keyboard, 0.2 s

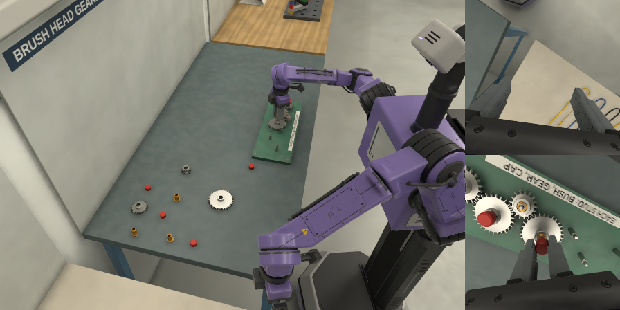R 185 987 1220, -1 100 0, 35 0 -94, 21. L 81 822 354, 0 100 0, 14 0 -99, 94. Base. Camera 1063, -1 71 70, 100 1 0

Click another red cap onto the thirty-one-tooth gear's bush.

R> f1 w1 x21
